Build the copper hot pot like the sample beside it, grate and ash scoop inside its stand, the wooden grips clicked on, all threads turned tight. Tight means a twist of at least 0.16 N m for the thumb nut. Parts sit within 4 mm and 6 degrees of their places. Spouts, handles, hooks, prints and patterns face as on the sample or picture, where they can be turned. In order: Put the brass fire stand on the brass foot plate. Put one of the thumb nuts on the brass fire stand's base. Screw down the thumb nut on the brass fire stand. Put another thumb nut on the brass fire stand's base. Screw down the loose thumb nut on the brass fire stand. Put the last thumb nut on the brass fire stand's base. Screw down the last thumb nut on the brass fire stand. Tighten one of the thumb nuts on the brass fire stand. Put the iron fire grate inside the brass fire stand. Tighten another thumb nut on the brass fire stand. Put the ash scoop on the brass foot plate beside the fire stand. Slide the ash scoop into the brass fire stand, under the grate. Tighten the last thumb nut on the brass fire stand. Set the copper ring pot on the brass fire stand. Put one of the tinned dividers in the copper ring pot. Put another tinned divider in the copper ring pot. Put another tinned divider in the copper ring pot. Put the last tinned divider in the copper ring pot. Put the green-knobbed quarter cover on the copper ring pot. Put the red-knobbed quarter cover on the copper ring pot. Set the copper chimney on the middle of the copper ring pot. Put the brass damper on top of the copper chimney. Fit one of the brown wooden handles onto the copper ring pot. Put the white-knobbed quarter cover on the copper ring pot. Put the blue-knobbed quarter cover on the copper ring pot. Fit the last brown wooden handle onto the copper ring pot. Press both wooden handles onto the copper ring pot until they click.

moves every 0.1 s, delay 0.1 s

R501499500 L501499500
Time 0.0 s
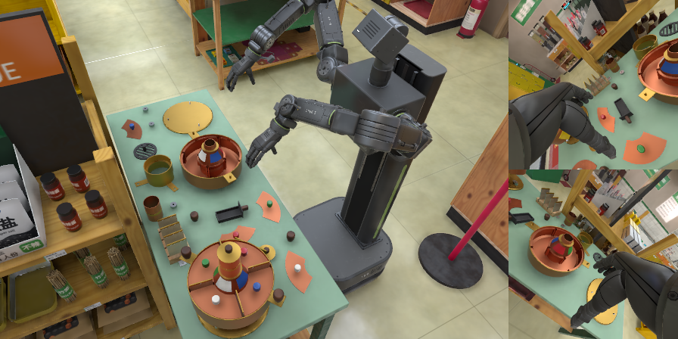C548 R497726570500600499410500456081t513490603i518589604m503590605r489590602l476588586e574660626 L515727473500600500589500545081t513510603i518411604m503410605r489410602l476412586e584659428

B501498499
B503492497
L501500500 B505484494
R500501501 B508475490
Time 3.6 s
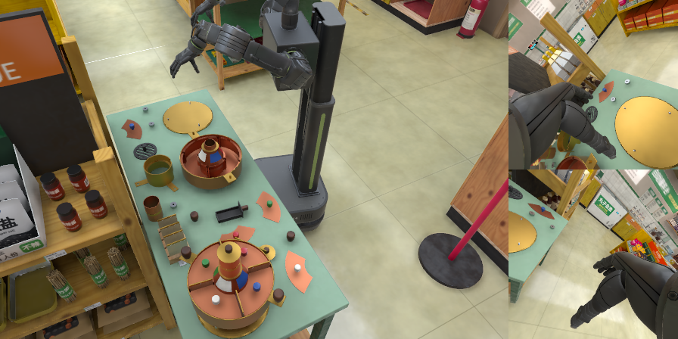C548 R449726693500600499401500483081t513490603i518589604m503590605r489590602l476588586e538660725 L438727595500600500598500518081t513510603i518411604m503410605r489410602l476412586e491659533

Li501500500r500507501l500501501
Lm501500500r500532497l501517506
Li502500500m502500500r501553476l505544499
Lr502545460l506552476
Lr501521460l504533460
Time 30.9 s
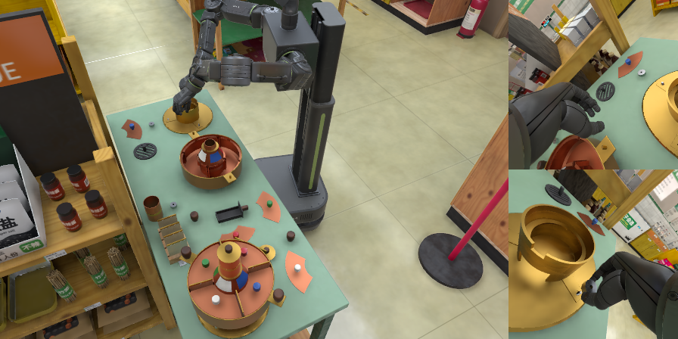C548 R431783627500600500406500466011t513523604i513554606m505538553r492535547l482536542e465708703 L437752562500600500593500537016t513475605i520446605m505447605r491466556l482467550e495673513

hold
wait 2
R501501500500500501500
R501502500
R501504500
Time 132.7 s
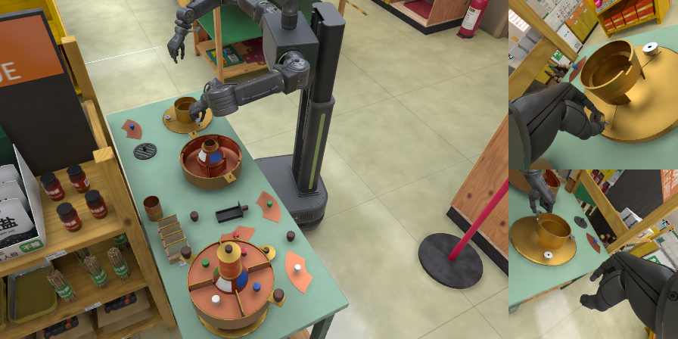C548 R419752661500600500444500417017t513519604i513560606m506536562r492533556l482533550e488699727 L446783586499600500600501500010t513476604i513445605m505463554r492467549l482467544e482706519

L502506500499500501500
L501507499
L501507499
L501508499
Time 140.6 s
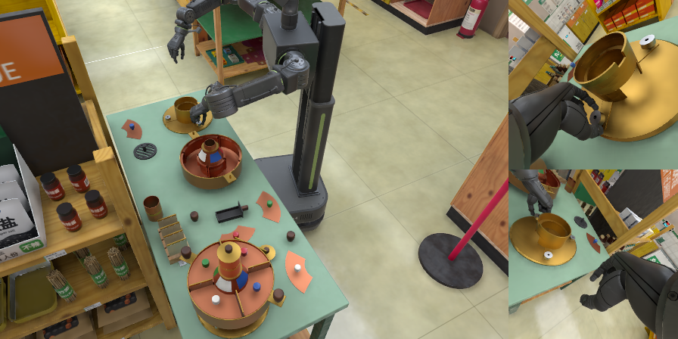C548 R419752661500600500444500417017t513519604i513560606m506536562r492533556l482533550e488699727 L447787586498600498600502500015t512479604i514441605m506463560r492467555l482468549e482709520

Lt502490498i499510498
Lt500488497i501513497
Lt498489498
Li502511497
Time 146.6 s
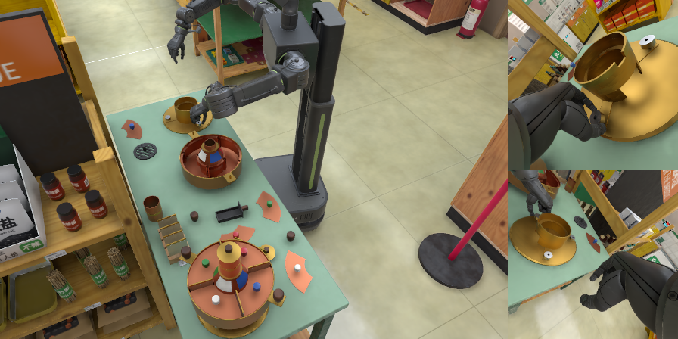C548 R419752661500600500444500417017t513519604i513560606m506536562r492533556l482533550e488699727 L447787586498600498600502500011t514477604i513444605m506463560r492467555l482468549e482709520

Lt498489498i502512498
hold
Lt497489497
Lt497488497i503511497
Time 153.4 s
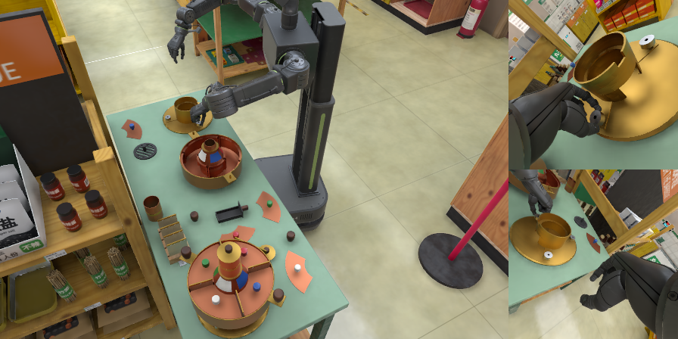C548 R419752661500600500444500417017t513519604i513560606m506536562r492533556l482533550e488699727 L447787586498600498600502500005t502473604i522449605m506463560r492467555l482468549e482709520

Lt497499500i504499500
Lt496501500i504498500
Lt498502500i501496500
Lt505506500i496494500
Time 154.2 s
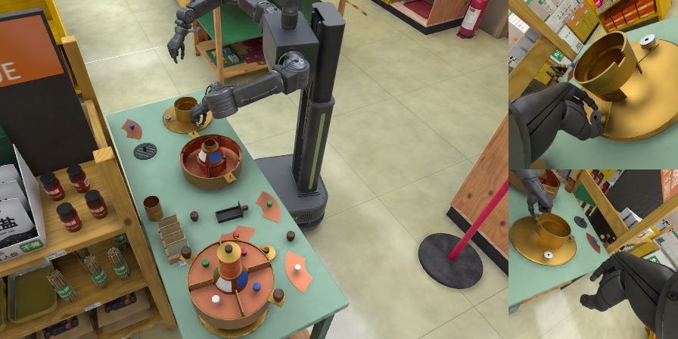C548 R419752661500600500444500417017t513519604i513560606m506536562r492533556l482533550e488699727 L447787586498600498600502500015t511480605i515441605m506463560r492467555l482468549e482709520

Lt502489498i500511498
Lt501488497i502513497
Lt499489498
Lt498489497
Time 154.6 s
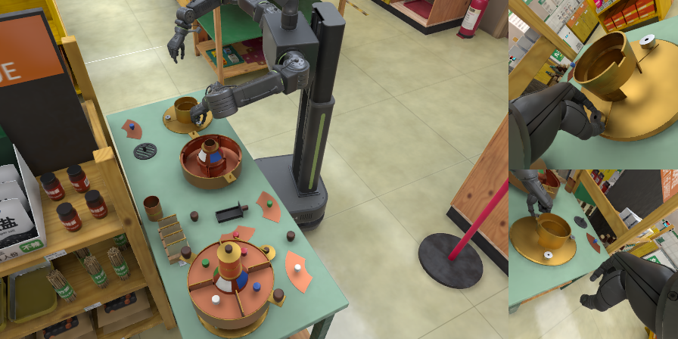C548 R419752661500600500444500417017t513519604i513560606m506536562r492533556l482533550e488699727 L447787586498600498600502500010t513476604i513445605m506463560r492467555l482468549e482709520

Lt497489497i503511497
Lt497488497i504512497
Lt497487498i504512497
Lt498486498i503512497
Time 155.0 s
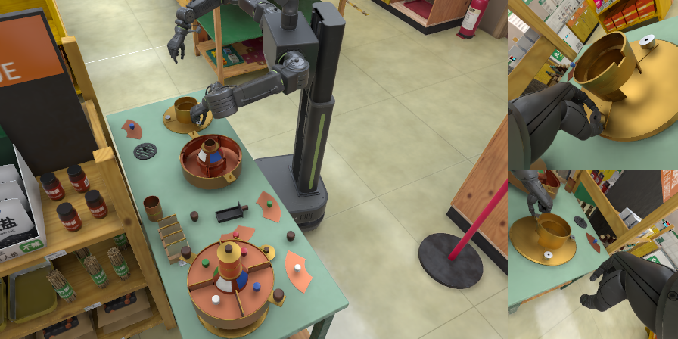C548 R419752661500600500444500417017t513519604i513560606m506536562r492533556l482533550e488699727 L447787586498600498600502500009t507476604i518446605m506463560r492467555l482468549e482709520

Lt499485498i502512497
Li501512497
Lt502486498i499512497
Lt497498500i503501500
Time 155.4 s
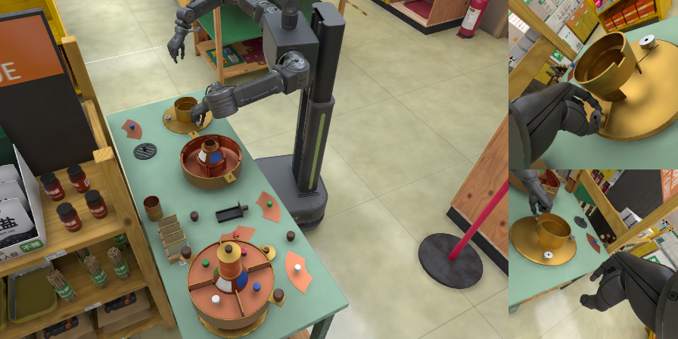C548 R419752661500600500444500417017t513519604i513560606m506536562r492533556l482533550e488699727 L447787586498600498600502500004t502473604i523449605m506463560r492467555l482468549e482709520

Lt496501500i505498500
Li504497500
Lt502504500i499494500
Lt509507500i491493500
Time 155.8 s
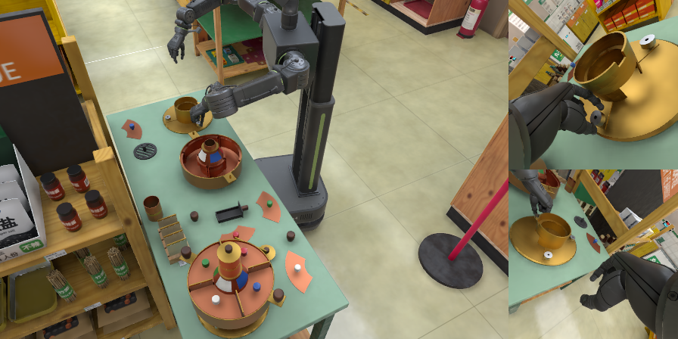C548 R419752661500600500444500417017t513519604i513560606m506536562r492533556l482533550e488699727 L447787586498600498600502500005t498473604i527448605m506463560r492467555l482468549e482709520

Lt514507500i487494500
Lt513503499i489497499
Lt508498499i494503499
Lt503491498i498509498
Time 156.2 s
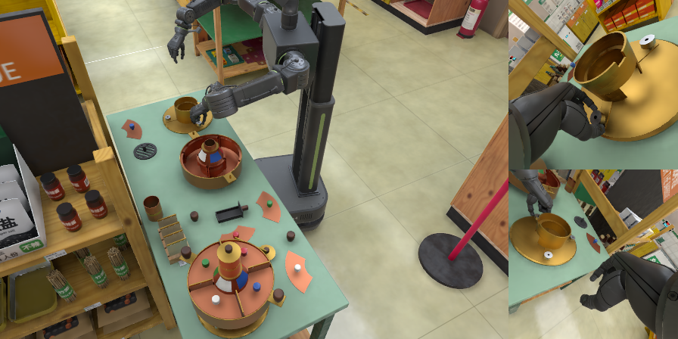C548 R419752661500600500444500417017t513519604i513560606m506536562r492533556l482533550e488699727 L447787586498600498600502500014t513479604i514441605m506463560r492467555l482468549e482709520

Lt501488498i501513498
Lt498488498
Li502511497
Lt497489497i502511497
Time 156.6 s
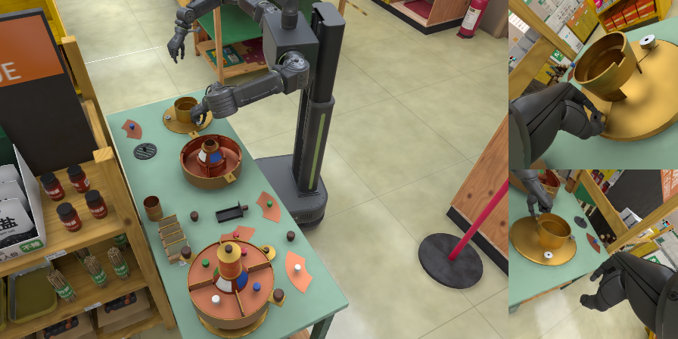C548 R419752661500600500444500417017t513519604i513560606m506536562r492533556l482533550e488699727 L447787586498600498600502500010t513476604i513445605m506463560r492467555l482468549e482709520

Lt497488497i503511497
Lt497487497i504512497
L501500499t497486497i505512497
Lt498485497i504513496
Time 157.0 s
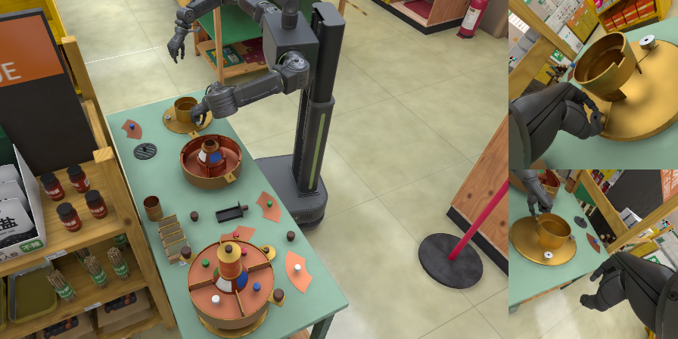C548 R419752661500600500444500417017t513519604i513560606m506536562r492533556l482533550e488699727 L447787586498600498600502500009t507476604i518446605m506463560r492467555l482468549e482709520

hold
Lt501485498i499512497
Lt497496500i502502500
Lt496499500i504499500
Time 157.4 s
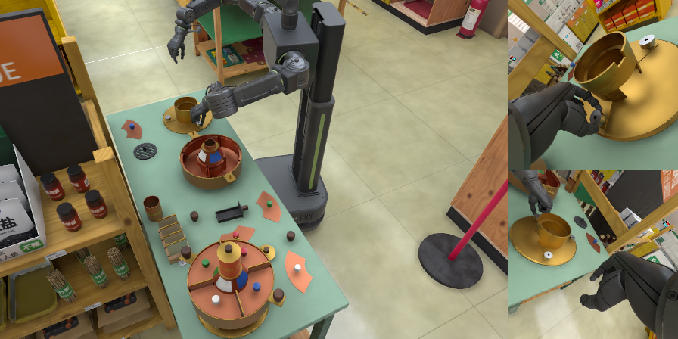C548 R419752661500600500444500417017t513519604i513560606m506536562r492533556l482533550e488699727 L447787586498600498600502500004t501473604i524450605m506463560r492467555l482468549e482709520

Lt497500500i504497500
Lt500503500i501496500
Lt506506500i494493500
Lt512507500i488493500
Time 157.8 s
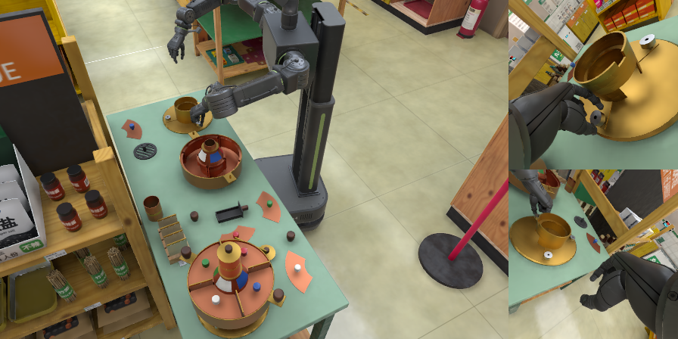C548 R419752661500600500444500417017t513519604i513560606m506536562r492533556l482533550e488699727 L447787586498600498600502500007t499474604i527446605m506463560r492467555l482468549e482709520

Lt514505499i487495500
Lt510500499i492500500
Lt505494499i497507499
Lt502489498i501512498
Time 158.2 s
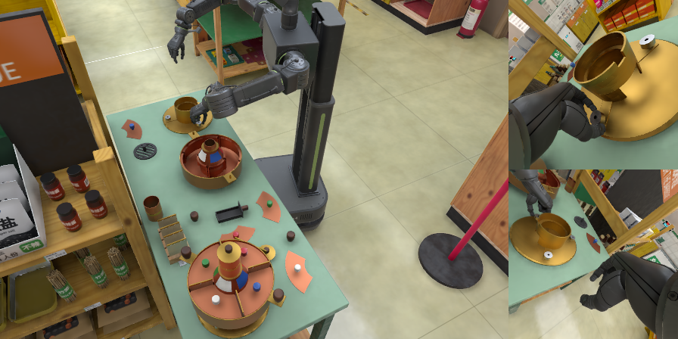C548 R419752661500600500444500417017t513519604i513560606m506536562r492533556l482533550e488699727 L447787586498600498600502500014t513479604i513441605m506463560r492467555l482468549e482709520

Lt501487498i501513498
Lt498488497
Li502511497
Lt497488497i503512496
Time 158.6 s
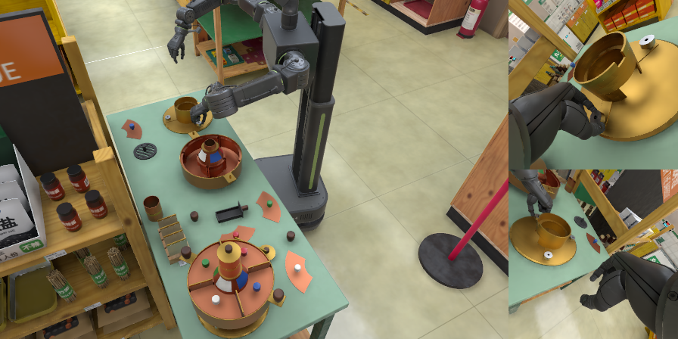C548 R419752661500600500444500417017t513519604i513560606m506536562r492533556l482533550e488699727 L447787586498600498600502500010t512477604i512445606m506463560r492467555l482468549e482709520

Lt497487497i504512496
Lt497486497i505512496
Lt497485497i504513496
Lt499484498i502513497
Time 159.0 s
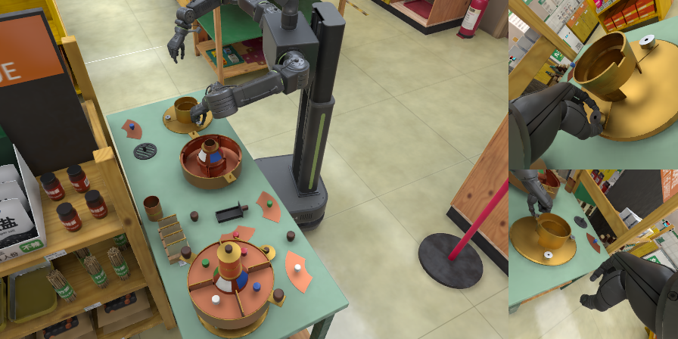C548 R419752661500600500444500417017t513519604i513560606m506536562r492533556l482533550e488699727 L447787586498600498600502500009t507476604i519446605m506463560r492467555l482468549e482709520

Lt501485498i500513497
hold
Lt497498500i503500500
Lt495501500i504497500
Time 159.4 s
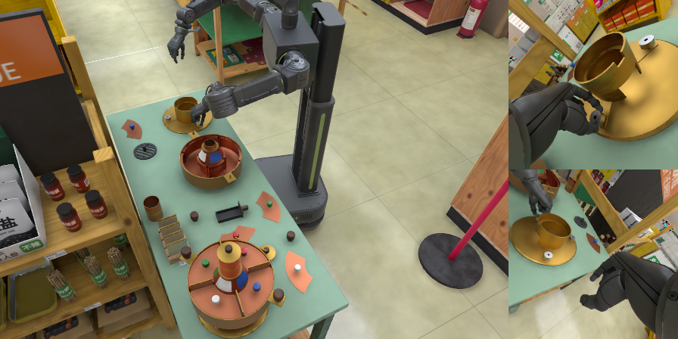C548 R419752661500600500444500417017t513519604i513560606m506536562r492533556l482533550e488699727 L447787586498600498600502500003t501472605i524451605m506463560r492467555l482468549e482709520

Lt497502500i502496500
Lt503504499i497494500
Lt510506499i490493500
Lt514506500i486494500
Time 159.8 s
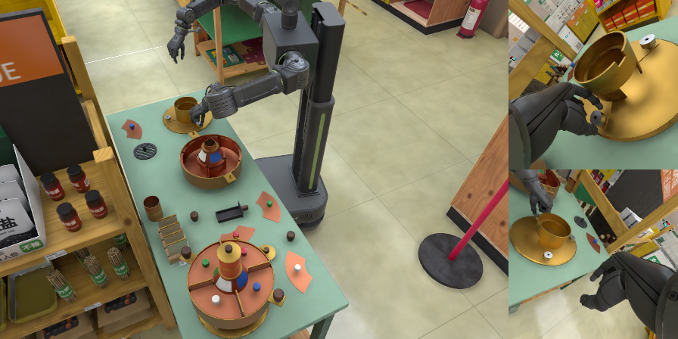C548 R419752660500600500444500417017t513519604i513560606m506536562r492533556l482533550e488699727 L447787586498600498600502500009t500475604i525445605m506463560r492467555l482468549e482709520

Lt512503500i490498500
Lt507497499i495504499
Lt503490498i500510498
Lt501487497i502513497
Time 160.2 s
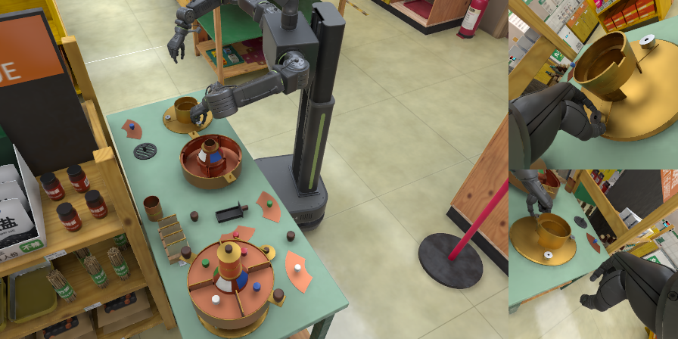C548 R419752661500600500444500417017t513519604i513560606m506536562r492533556l482533550e488699727 L447787586498600498600502500011t514477604i513443605m506463560r492467555l482468549e482709520

Lt498489498
Lt497489497
Li502512497
Lt497488497i503512497
Lt497487497i504512497
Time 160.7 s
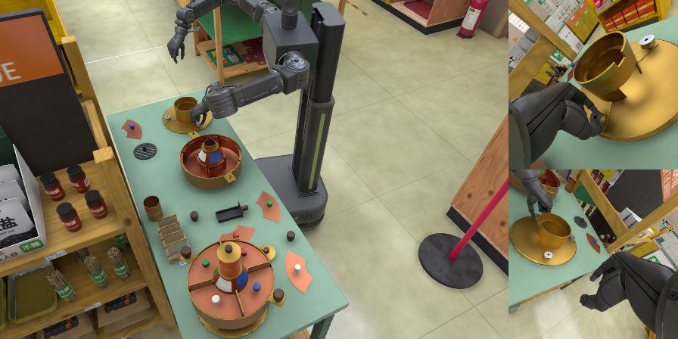C548 R419752661500600500444500417017t513519604i513560606m506536562r492533556l482533550e488699727 L447787586498600498600502500010t511476604i514444605m506463560r492467555l482468549e482709520

Lt498486498i504513497
Lt499485498i503513497
Li501513497
Lt502486498
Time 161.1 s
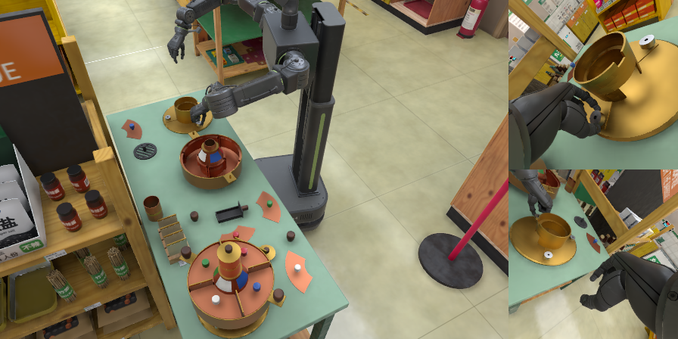C548 R419752661500600500444500417017t513519604i513560606m506536562r492533556l482533550e488699727 L447787586498600498600502500006t504474604i521448605m506463560r492467555l482468549e482709520

Lt497498500i502501500
Lt496500500i504498500
Lt497501500i504497500
Lt501504500i500495500
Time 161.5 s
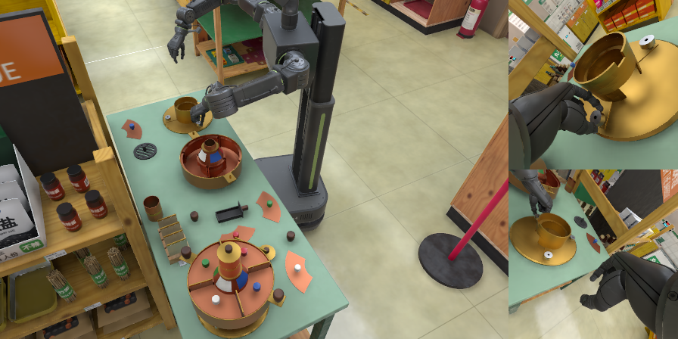C548 R419752661500600500444500417017t513519604i513560606m506536562r492533556l482533550e488699727 L447787586498600498600502500004t499473605i526449605m506463560r492467555l482468549e482709520

Lt508507500i493493500
Lt513507500i487493500
Lt513505500i487496500
Lt509499499i493502499
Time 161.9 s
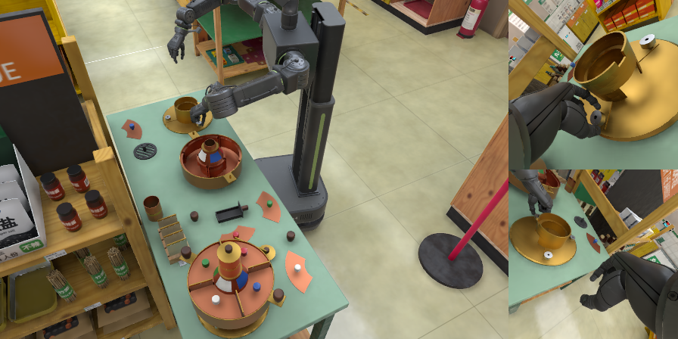C548 R419752661500600500444500417017t513519604i513560606m506536562r492533556l482533550e488699727 L447787586498600498600502500013t506478605i520442606m506463560r492467555l482468549e482709520

Lt504492498i498508498
Lt501487497i501513497
Lt498488498i501512498
Li502511498
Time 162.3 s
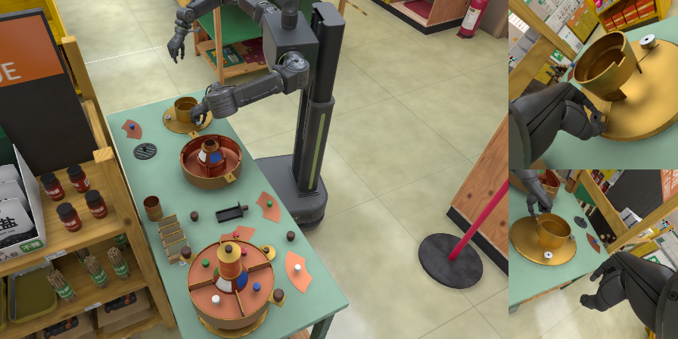C548 R419752661500600500444500417017t513519604i513560606m506536562r492533556l482533550e488699727 L447787586498600498600502500010t514476604i513445605m506463560r492467555l482468549e482709520

Lt497489497
Li503511497
Lt497488497i504512497
Lt497487497i504512496
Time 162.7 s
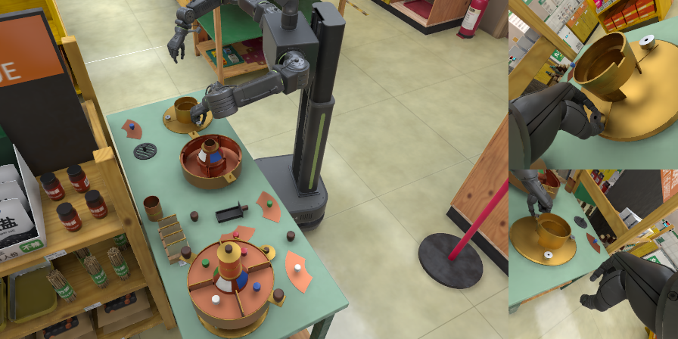C548 R419752661500600500444500417017t513519604i513560606m506536562r492533556l482533550e488699727 L447787586498600498600502500009t511476604i514445605m506463560r492467555l482468549e482709520

Lt497486498i503513497
Lt499485498i502513497
Lt501485498
Lt497496500i503502500
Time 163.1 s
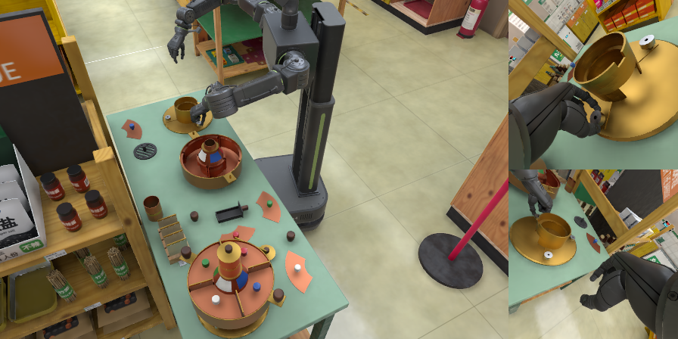C548 R419752661500600500444500417017t513519604i513560606m506536562r492533556l482533550e488699727 L447787586498600498600502500006t503474605i521448605m506463560r492467555l482468549e482709520

Lt497499500i504499500
Lt496500499i505498499
Lt499502499i502496499
Lt504505500i495494500
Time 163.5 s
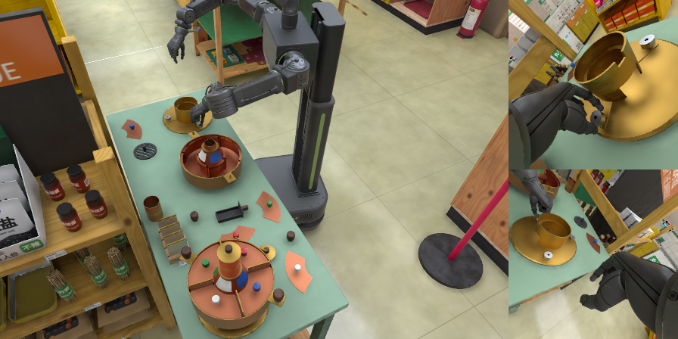C548 R419752661500600500444500417017t513519604i513560606m506536562r492533556l482533550e488699727 L447787586498600498600502500004t499473605i527449605m506463560r492467555l482468549e482709520

L501500500t511507500i489493500
Lt514506500i486495500
Lt511502499i490499500
Lt506495499i496505500
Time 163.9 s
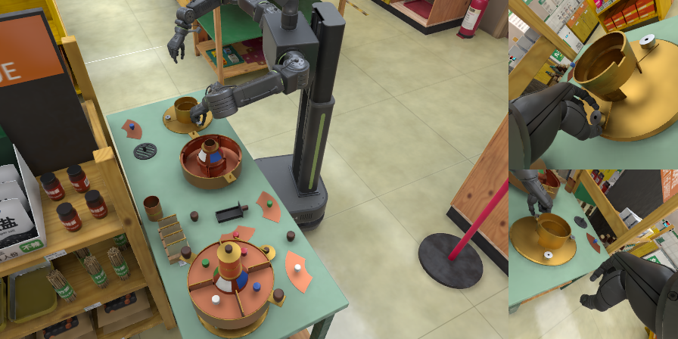C548 R419752661500600500444500417017t513519604i513560606m506536562r492533556l482533550e488699727 L447788586498600498600502500014t508479604i517441605m506463560r492467555l482468549e482709520

Lt502489498i500511498
Lt501487498i502513498
Lt498489498
Li502511497
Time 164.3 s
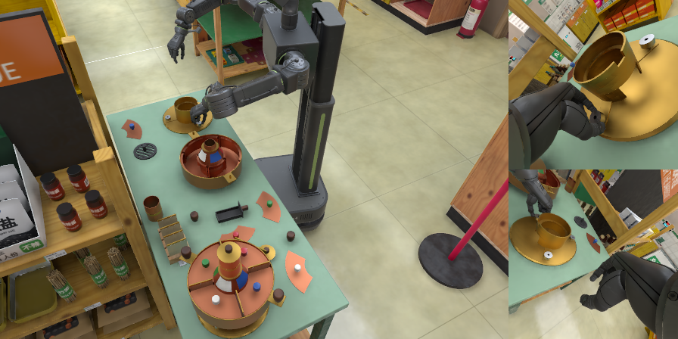C548 R419752661500600500444500417017t513519604i513560606m506536562r492533556l482533550e488699727 L447788586498600498600502500010t514477604i513445605m506463560r492467555l482468549e482709520

Lt497488497i503511496
Lt497487497i504511496
Lt496486497i504512497
Lt498485497i504512497
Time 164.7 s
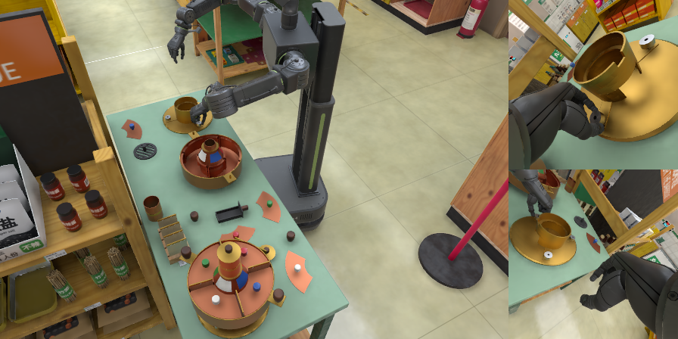C548 R419752661500600500444500417017t513519604i513560606m506536562r492533556l482533550e488699727 L447788586498600498600502500009t509476604i516446605m506463560r492467555l482468549e482709520

Lt499485498i502512497
Lt501485498i501512497
Li499512497
Lt497497499i503500500
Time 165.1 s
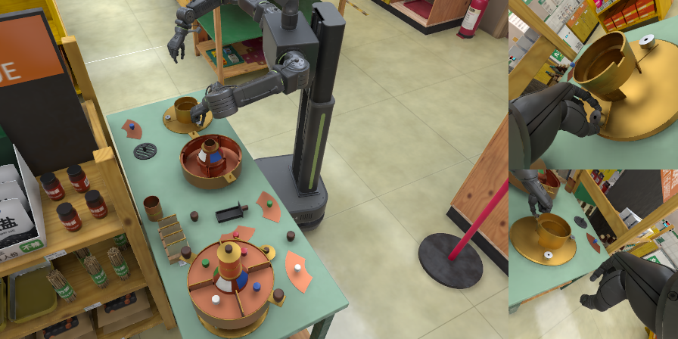C548 R419752661500600500444500417017t513519604i513560606m506536562r492533556l482533550e488699727 L447788586498600498600502500005t502474605i523449605m506463560r492467555l482468549e482709520

Lt496500500i504497500
Lt497501500i503496500
Lt502504500i498494500
Lt510506500i492493500
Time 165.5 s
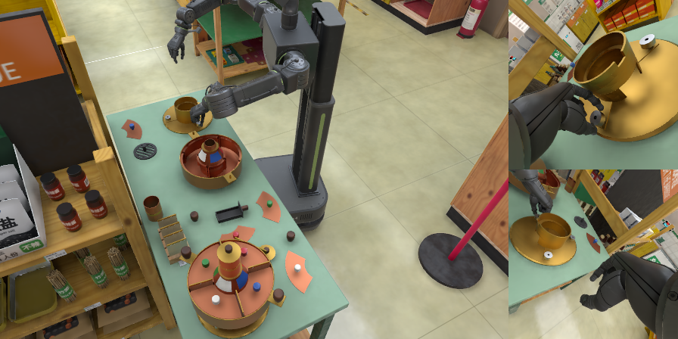C548 R419752661500600500444500417017t513519604i513560606m506536562r492533556l482533550e488699727 L447788586498600498600502500006t497474604i527448605m506463560r492467555l482468549e482709520

Lt514506500i487494500
Lt513503500i489498500
Lt508498499i494503499
Lt503491498i498509498
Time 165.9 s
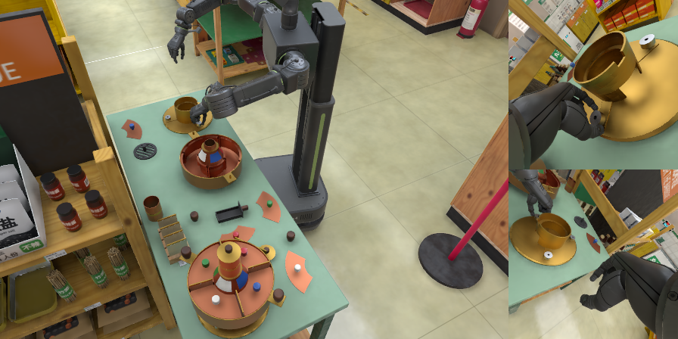C548 R419752661500600500444500417017t513519604i513560606m506536562r492533556l482533550e488699727 L447788586498600498600502500015t511479605i515441605m506463560r492467555l482468549e482709520

Lt501487497i501512498
Lt499488497i502512498
Lt498488497
Lt498488497i503511497
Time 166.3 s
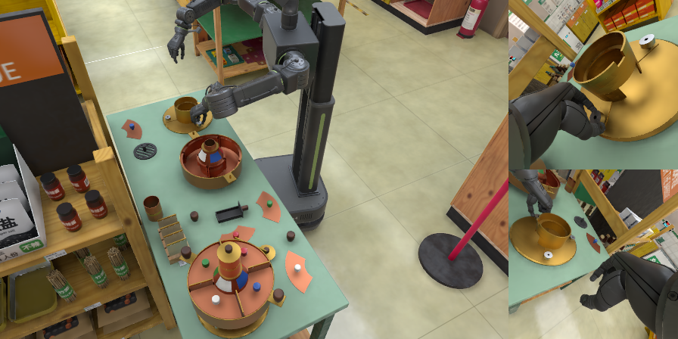C548 R419752661500600500444500417017t513519604i513560606m506536562r492533556l482533550e488699727 L447788586498600498600502500011t513477604i513445605m506463560r492467555l482468549e482709520

Lt497487497
Lt497486497i504512496
hold
Lt498484498i503512497
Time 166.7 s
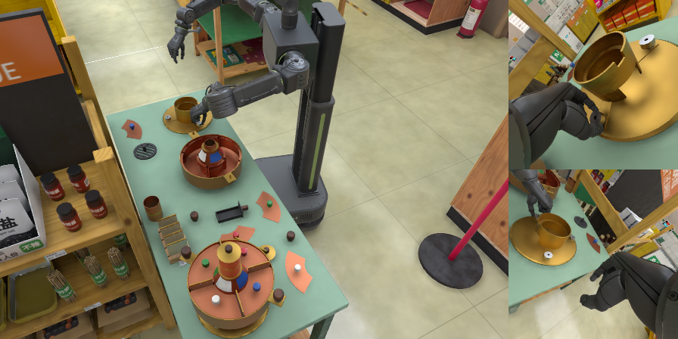C548 R419752661500600500444500417017t513519604i513560606m506536562r492533556l482533550e488699727 L447788586498600498600502500010t509477604i517446605m506463560r492467555l482468549e482709520

Li502512497
Lt501484498i500512497
Lt497496499i502501500
Lt496499499i504498500
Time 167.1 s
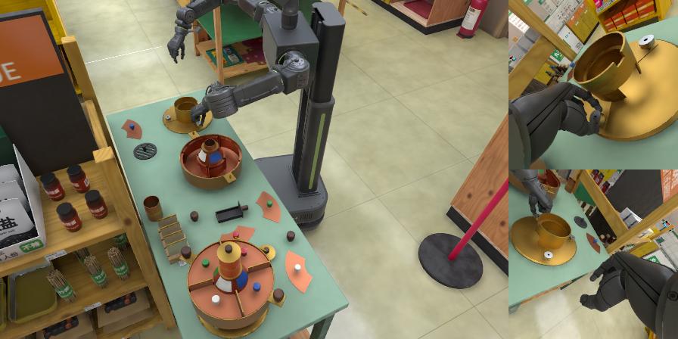C548 R419752661500600500444500417017t513519604i513560606m506536562r492533556l482533550e488699727 L447788587498600498600502500004t502473605i523450605m506463560r492467555l482468549e482709520

Lt496500499i504497500
Lt499502500i501496500
Lt506505500i494493500
Lt512507500i488493500
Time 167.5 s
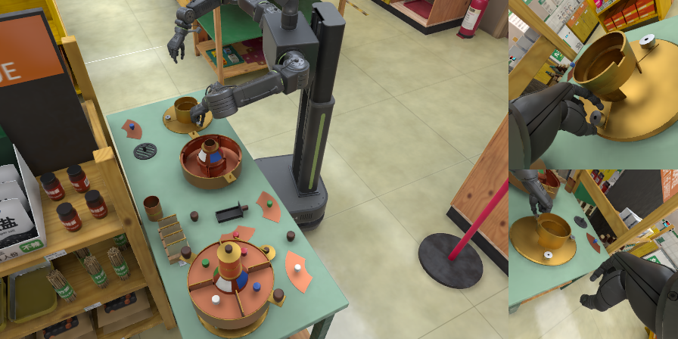C548 R419752661500600500444500417017t513519604i513560606m506536562r492533556l482533550e488699727 L447788586498600498600502500006t498474604i527447605m506463560r492467555l482468549e482709520

Lt514505500i487495500
Lt510501500i492500500
Lt505494499i497507499
Lt502488498i501512498
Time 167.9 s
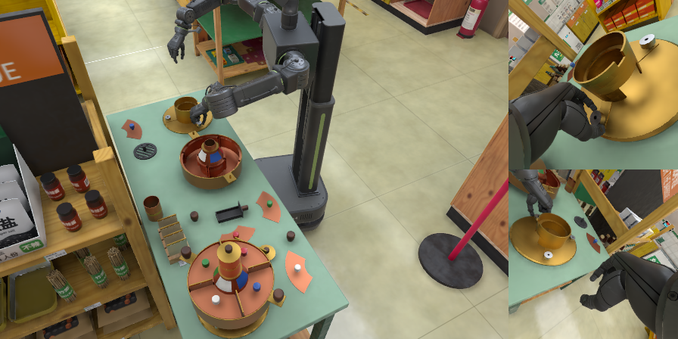C548 R419752661500600500444500417017t513519604i513560606m506536562r492533556l482533550e488699727 L447788586498600498600502500015t513480604i513441605m506463560r492467555l482468549e482709520

Lt501487497i502513497
Lt498489497
Lt497489497
Lt497488497i503512497
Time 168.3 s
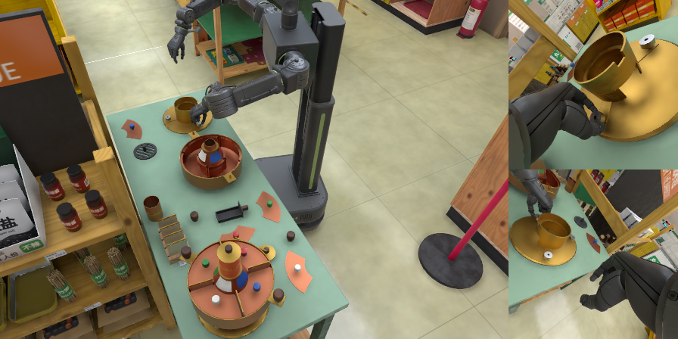C548 R419752661500600500444500417017t513519604i513560606m506536562r492533556l482533550e488699727 L447788587498600498600502500010t513477604i514444605m506463560r492467555l482468549e482709520

Lt497487497i504512497
Lt497486497i504513497
Lt498485497
Lt499485498i501513497
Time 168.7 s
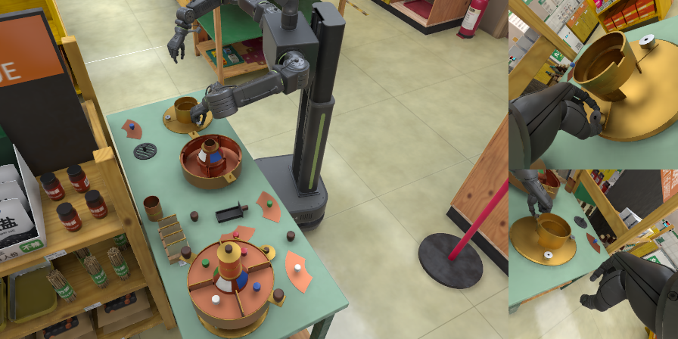C548 R419752661500600500444500417017t513519604i513560606m506536562r492533556l482533550e488699727 L447788586498600498600502500008t506475604i520447605m506463560r492467555l482468549e482709520

Lt501485498
hold
Lt497498500i504500500
Lt496500500i506498500
